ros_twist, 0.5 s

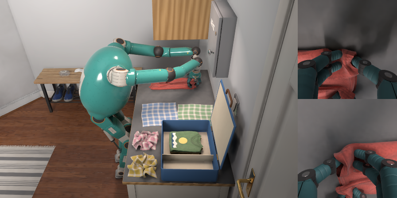R 625 31 20, -3 17 -99, -98 18 6, 19, tips 0 -18 146, 12 20 146, -12 17 147. L 647 144 20, -8 -7 -99, 98 -19 -6, 17, tips 0 17 146, 12 -17 147, -12 -17 147. Base. Camera 115 -1661 1187, 7 80 -59, 99 -12 -4

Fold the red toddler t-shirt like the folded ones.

right_twist: {linear: {x: -0.012, y: 0.001, z: 0.000}, angular: {x: 0.00, y: 0.00, z: 0.00}}
right_gripper: {position: 0.003}
right_thumb: {thumb_x: 0.000, thumb_y: 0.014, thumb_z: 0.000}
right_index: {index_x: 0.000, index_y: -0.011, index_z: 0.001}
right_middle: {middle_x: 0.000, middle_y: -0.014, middle_z: 0.000}
left_twist: {linear: {x: -0.010, y: 0.002, z: -0.001}, angular: {x: 0.00, y: 0.00, z: 0.00}}
left_gripper: {position: 0.000}
left_thumb: {thumb_x: 0.000, thumb_y: -0.016, thumb_z: 0.000}
left_index: {index_x: 0.000, index_y: 0.015, index_z: 0.000}
left_middle: {middle_x: 0.000, middle_y: 0.014, middle_z: 0.000}
cmd_vel: {linear: {x: 0.000, y: 0.000}, angular: {z: 0.000}}
